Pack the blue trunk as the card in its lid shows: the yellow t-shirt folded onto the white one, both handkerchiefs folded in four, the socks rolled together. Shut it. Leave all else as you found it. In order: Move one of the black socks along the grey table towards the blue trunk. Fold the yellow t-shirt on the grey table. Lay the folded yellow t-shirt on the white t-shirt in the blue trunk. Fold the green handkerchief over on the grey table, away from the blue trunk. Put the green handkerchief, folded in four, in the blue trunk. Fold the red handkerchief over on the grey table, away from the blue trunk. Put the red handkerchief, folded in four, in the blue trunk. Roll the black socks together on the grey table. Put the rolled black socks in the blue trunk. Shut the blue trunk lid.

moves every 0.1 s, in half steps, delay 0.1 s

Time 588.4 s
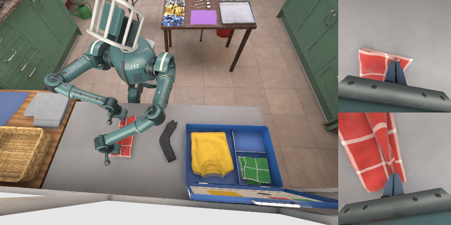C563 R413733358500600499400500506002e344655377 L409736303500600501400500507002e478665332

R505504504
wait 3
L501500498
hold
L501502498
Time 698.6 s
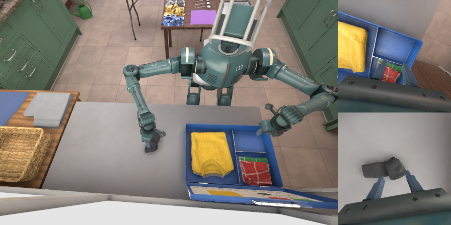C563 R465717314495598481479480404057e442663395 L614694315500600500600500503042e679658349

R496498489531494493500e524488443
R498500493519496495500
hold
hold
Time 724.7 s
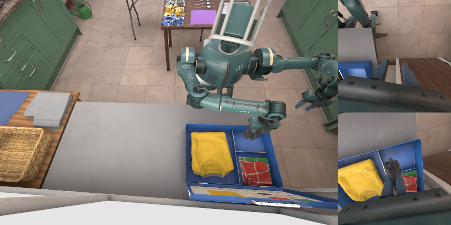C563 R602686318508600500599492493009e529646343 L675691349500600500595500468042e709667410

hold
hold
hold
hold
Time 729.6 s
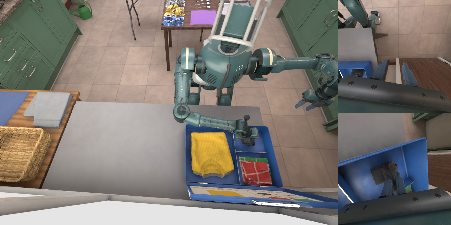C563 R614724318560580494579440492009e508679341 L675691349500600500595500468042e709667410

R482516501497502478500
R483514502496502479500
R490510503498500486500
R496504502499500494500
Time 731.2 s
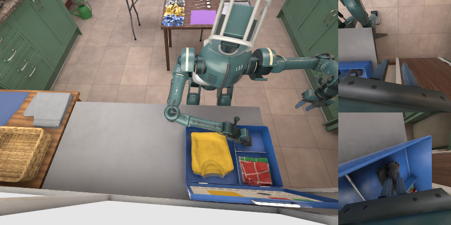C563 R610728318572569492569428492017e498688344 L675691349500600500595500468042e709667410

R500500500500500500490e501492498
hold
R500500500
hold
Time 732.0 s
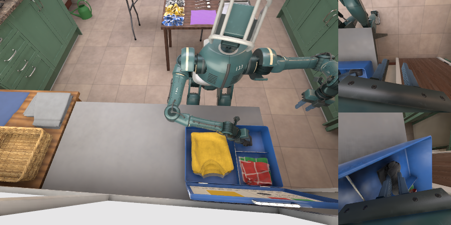C563 R610728318572569492569428492021e498687344 L675691349500600500595500468042e709667410

R502498501
R494494501
R488488503
R483484502
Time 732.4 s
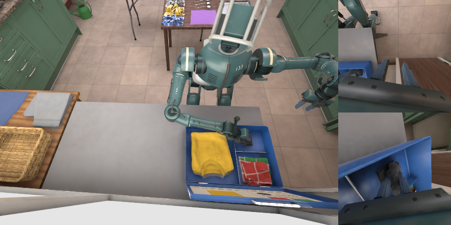C563 R609728318572569492569428492022e498687344 L675691349500600500595500468042e709667410

R483484502500500503500
R483484499
R484484501
R483484502
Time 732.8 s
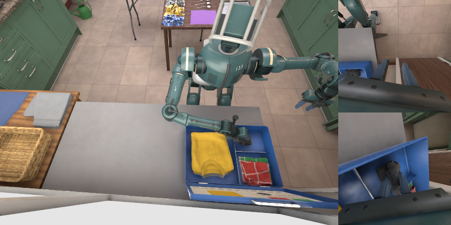C563 R606724319571570491569428492022e495684344 L675691349500600500595500468042e709667410

R483482502500500503519
R487474500502500514500
R493464499505500526531
R496458499504500534500
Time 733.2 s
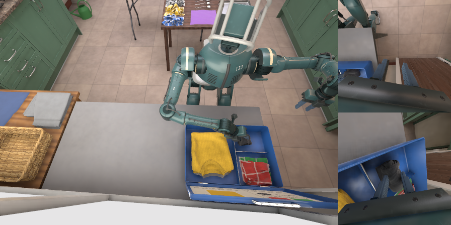C563 R602720319568573492572431492037e493681344 L675691349500600500595500468042e709667410

R494458501504500534520
R498460503505500532500
R505462504504500531509
R508464503503500532500
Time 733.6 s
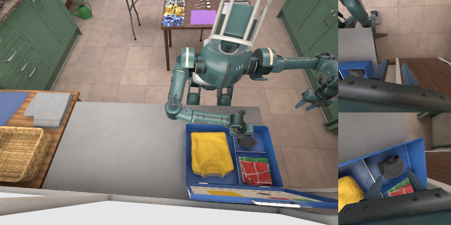C563 R602711319547588495588453490071e505665340 L675691349500600500595500468042e709667410

R508464503503500532506
R506464505504500531500e567444502
R506466505505500529500
R505478504502500520500
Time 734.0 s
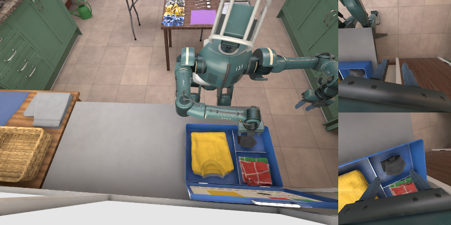C563 R603704320528596497595472489079e515657340 L675691349500600500595500468042e709667410

R502492501
hold
hold
R508518499501498506508
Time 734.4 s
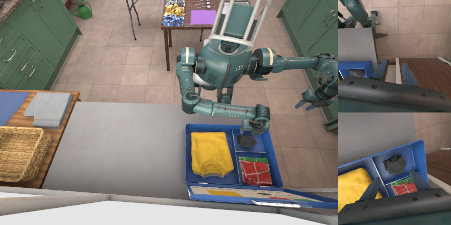C563 R603701320519598498597480489079e520653341 L675691349500600500595500468042e709667410

R514536498501496511515
R518544496502496514500
R516542495499496514509
R517544498501496516500
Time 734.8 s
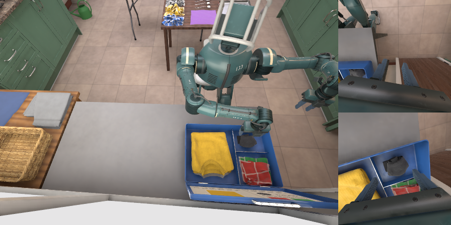C563 R606708320512599499599488491099e529656341 L675691349500600500595500468042e709667410

R517544498502494514507
R518542496502494514500
R515540497500496513500
R510524497498498509500
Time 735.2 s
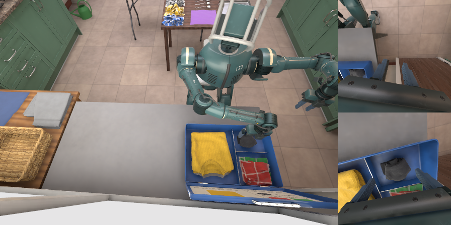C563 R610717319501600501600499495110e539661343 L675691349500600500595500468042e709667410

R504508498
R500500500500500500500
hold
hold
hold
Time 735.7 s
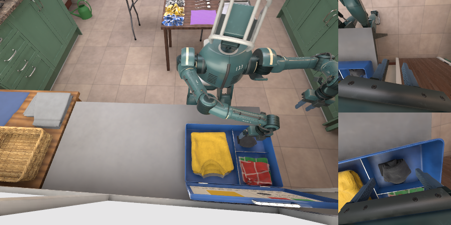C563 R611719319499600500600501495110e540661343 L675691349500600500595500468042e709667410

R500512500
R500524500e500506500
R499530502
R500528503
R499530502
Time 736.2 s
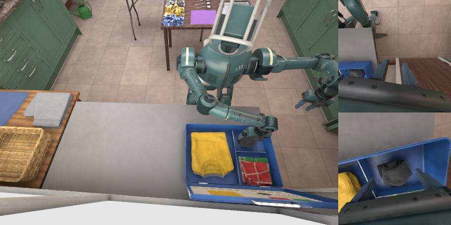C563 R611724319499600500600501495110e540663343 L675691349500600500595500468042e709667410

R499530502
R499530502
R500526503500500500491
R504518501
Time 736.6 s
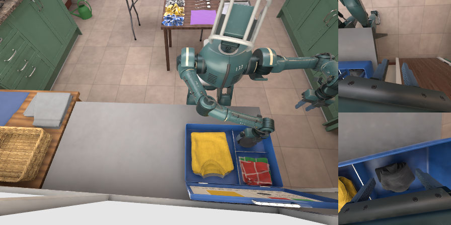C563 R610729320499600500600501495110e540666343 L675691349500600500595500468042e709667410

R507506501500500500489
R508500499
R507500501500500500493
R506500499
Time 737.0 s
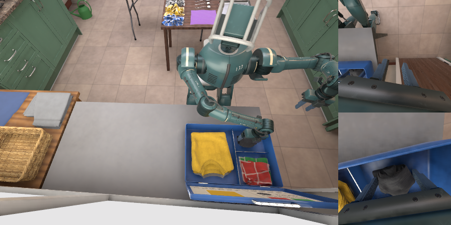C563 R612732320499600500600501495093e542667343 L675691349500600500595500468042e709667410

R508500499500500500492
R508500499
R508500499500500500493
R507500501
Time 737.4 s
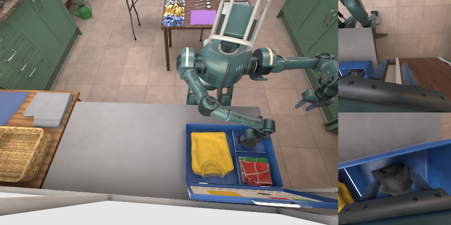C563 R613732320499600500600501495078e543668344 L675691349500600500595500468042e709667410

R507500501500500500493
R508500499
R508500499500500500492
R508500499
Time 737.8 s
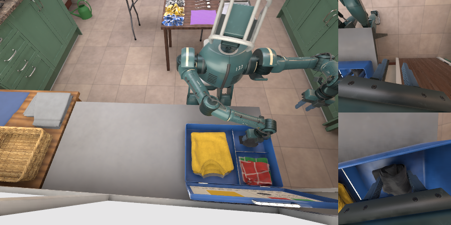C563 R615732319499600500600501495060e546668345 L675691349500600500595500468042e709667410

R506500499
R504500501
hold
hold
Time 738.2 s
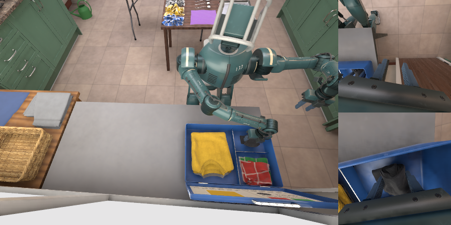C563 R616732319499600500600501495056e547668345 L675691349500600500595500468042e709667410

hold
R503500500500500497495
R506500499499500494490
R507500498499500494500
R507500498499500494490
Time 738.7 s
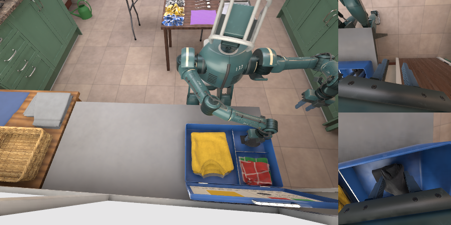C563 R617732319501600500600499495046e546669345 L675691349500600500595500468042e709667410

R508500499501500493490
R507500501499500492494
R507500501498500493500
R506500499499500494490
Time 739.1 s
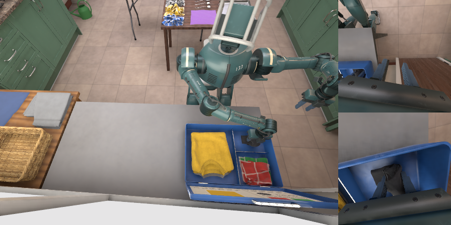C563 R618732319506600500600494495036e545669345 L675691349500600500595500468042e709667410

R507500498501500493500
R507500498501500493492
R507500501499500494500e497494498
R507500501499500494490
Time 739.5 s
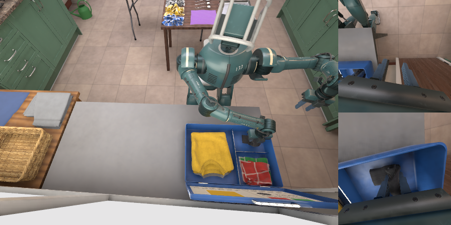C563 R620731319511599500599489495019e543669344 L675691349500600500595500468042e709667410

R506500499499500494500
R506500499501500496494
R504500501501500496494
R504500501499500494494
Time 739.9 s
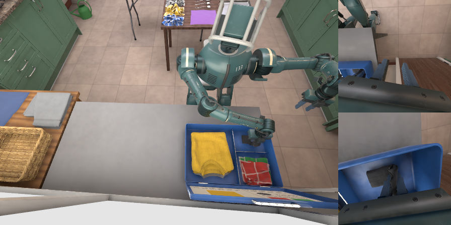C563 R621731319514599499599486495011e543669344 L675691349500600500595500468042e709667409

R501500498501500496495
R500500500501500498495
R500500500500500500500
hold
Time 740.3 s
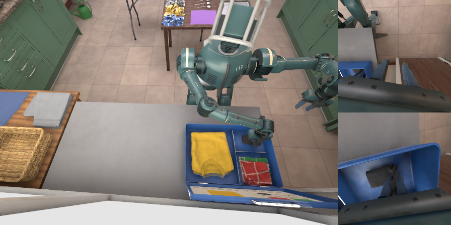C563 R621731319516599500599484495011e542669343 L675691349500600500595500468042e709667409

hold
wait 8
R500500500500500497500
R503500500500500487500
R504498498498502476500
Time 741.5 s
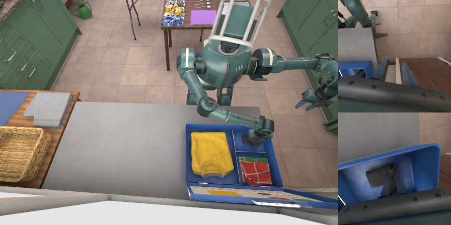C563 R621731319516599499599484495011e541669343 L675691349500600500595500468042e709667409

R504496498499502472500
R504494498498502470500
R506494499498500470500
R503494500498500470500
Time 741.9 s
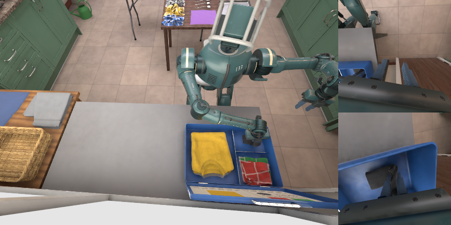C563 R622730319536593498593464495010e529673340 L675691349500600500595500468042e709667409

R502496501499500469500
R498500499499500469500
R497502500497500468500e445534503
R497500500497500468500
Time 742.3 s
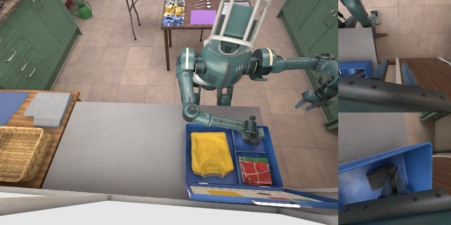C563 R622730319555583497583445495010e518680340 L675691349500600500595500468042e709667410

R497500500499500466500
R497502500499500469506
R500500500498500480500
R503496500499500492510
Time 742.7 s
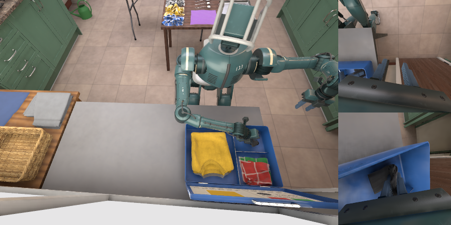C563 R622730319572569496569428496011e510687342 L675691349500600500595500468042e709667410

R506494499501500498503
R503496500
R504494501500500500504
R504494501500500500514
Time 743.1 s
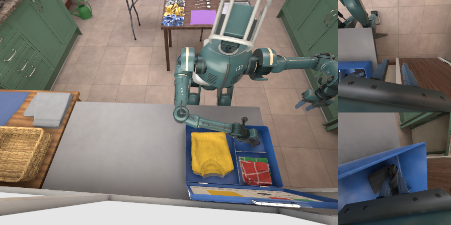C563 R622729319574568496567426495015e510687342 L675691349500600500595500468042e709667410

R506494499
R504496498500500500509
R503496500
R503496500500500500507
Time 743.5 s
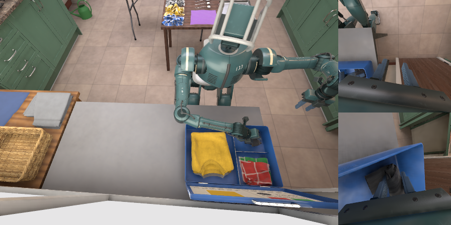C563 R623727319574568496567426496037e511687342 L675691349500600500595500468042e709667410

R503494500
R504494501500500500507
R506494499
R506496499500500500507
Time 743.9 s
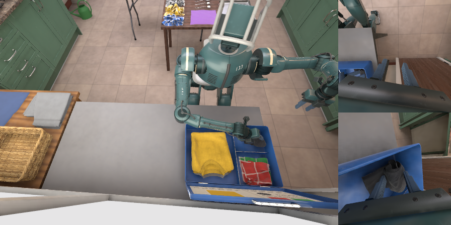C563 R624726319574568496567426496051e511686342 L675691349500600500595500468042e709667410

R504494498
R503494500
hold
hold
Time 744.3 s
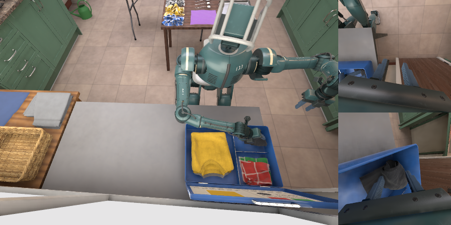C563 R625725318574568496567426496058e512686342 L675691349500600500595500468042e709667410

hold
R500502500
R500504500
R500506500
R499508502e498494499
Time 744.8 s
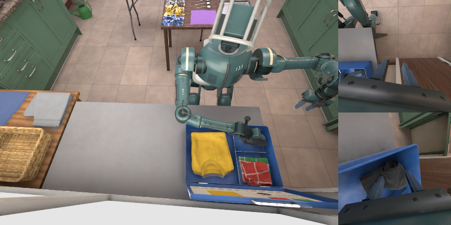C563 R625726318574568496567426496058e512686342 L675691349500600500595500468042e709667410

R497508500e498496499
R500500500
hold
hold
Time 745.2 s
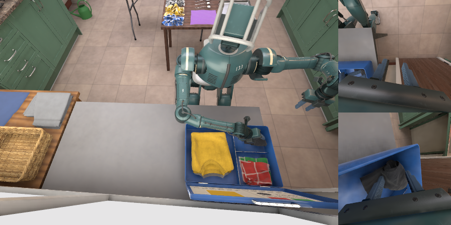C563 R625726319574567495567426496058e512685341 L675691349500600500595500468042e709667410

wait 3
R500500500499500502504
R494502501501500506500
R487504500501500511505
R486502499502500514500
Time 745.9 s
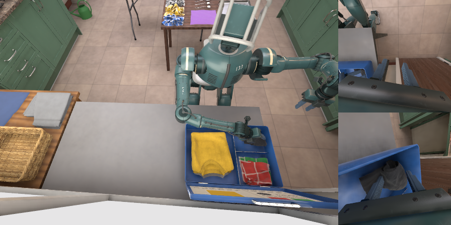C563 R625726319573569495569427496061e512684341 L675691349500600500595500468042e709667410

R484504501501500516505
R486502499501500516500
R484504501502500514504
R486502499500500513500
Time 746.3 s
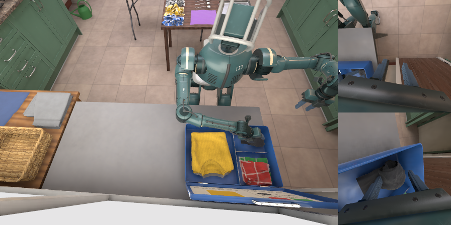C563 R622726319565576496576435495071e513680340 L675691349500600500595500468042e709667410

R486504499501500516500
R493506499501500518500
R503506500503500522504
R507506501502500524500
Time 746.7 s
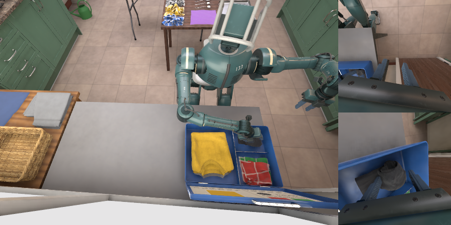C563 R619727319555584497583445495078e518676340 L675691349500600500595500468042e709667410

R506508499500500526500
R506508499502500527500
R506506499502500527500
R504506501502500527500
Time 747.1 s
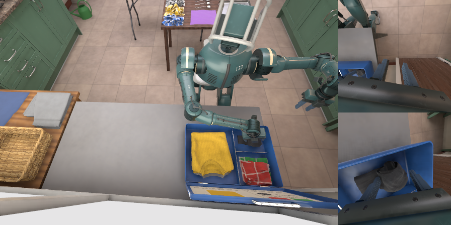C563 R620728319540592498591460494079e526673340 L675691349500600500595500468042e709667410

R502508501500500526500
R501510498500500526500
R501510498502500527497
R500508500502500527500
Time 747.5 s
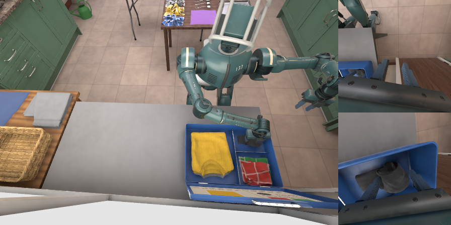C563 R621730319522598498597478494079e537670342 L675691349500600500595500468042e709667410

R502506501502500524500e551510522
R500504500
hold
hold
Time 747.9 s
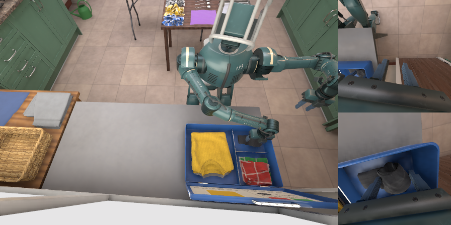C563 R621731319507600500600494494076e548671346 L675691349500600500595500468042e709666410

hold
hold
hold
R500500500500500500493
R502500501498500499490
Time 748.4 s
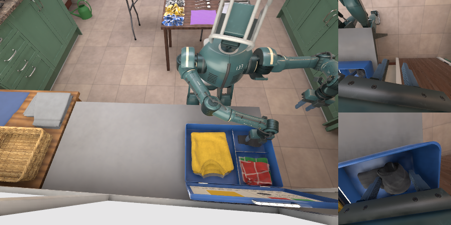C563 R621731318507600500600493494074e547671346 L675691349500600500595500468042e709666410

R502500501500500497490
R503500500500500497490
R501502498500502497500
R503502500500500497495
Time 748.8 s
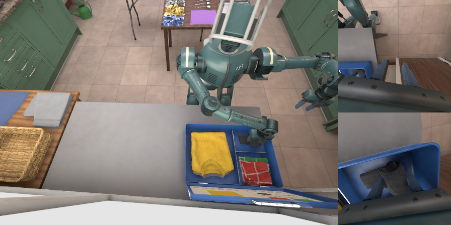C563 R621731319508600499599492494056e547671345 L675691349500600500595500468042e709666410

R501502498501500496500
R503500500501500496493
hold
R502500501500500497494
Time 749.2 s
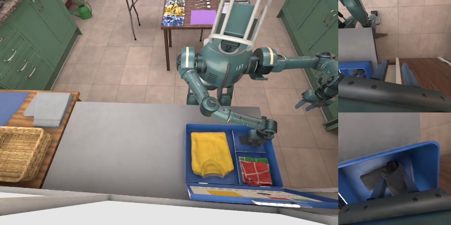C563 R622731318511599499599489494044e546671345 L675691349500600500595500468042e709666410

R503502500499500494500
R504502501501500493494
R504500501501500493500
R503500500499500492493
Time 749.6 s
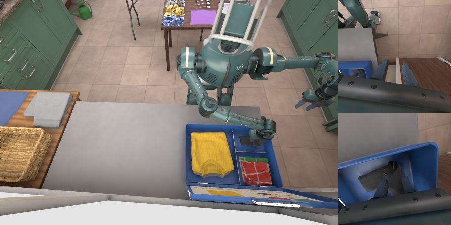C563 R622732319515599499599485494032e544672344 L675691349500600500595500468042e709666410

R504500498499500492500
R504500501499500492494
R506500499499500492500
R503500500499500492490
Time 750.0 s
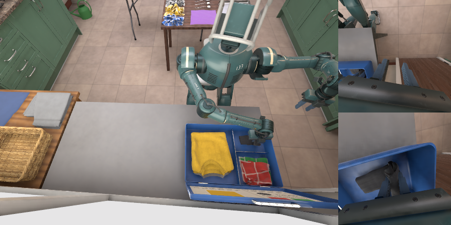C563 R623731319521598498598479494019e541673344 L675691349500600500595500468042e709666410

R503500500
R503500500500500497494
R503500500500500497494
R500500500500500497494
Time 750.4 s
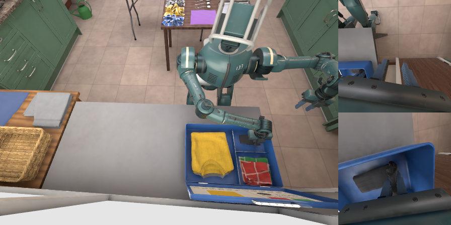C563 R624731318524597498597476494011e539674343 L675691349500600500595500468042e709666410

R500500500501500498494
R500500500501500498495
hold
R500500500500500500500
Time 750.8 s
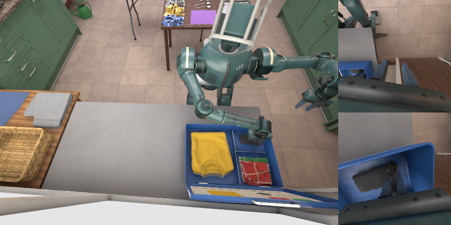C563 R624731318525597498597475494011e538674343 L675691349500600500595500468042e709666410

hold
hold
hold
hold
R487466500500500503500
